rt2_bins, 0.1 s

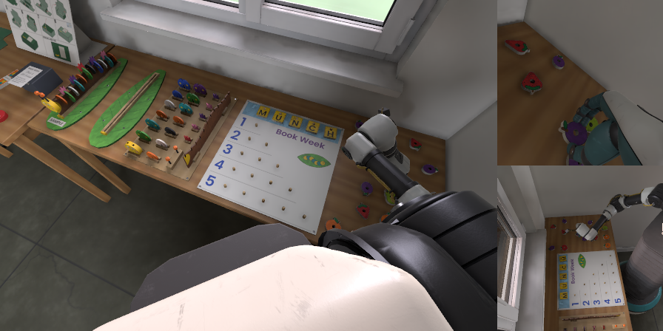R 225 -573 817, 0 0 -100, -67 -74 0, 32, tips 14 22 124, 24 68 125, 7 71 125, -10 43 56, -22 42 51. Base. Camera 54 -33 1497, 46 -17 -87, -36 -93 0

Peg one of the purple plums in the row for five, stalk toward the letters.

0 128 128 128 128 128 128 208 128 128 128 128 128 128 128 128 128 128 128 128 128 128 128 135 144 125
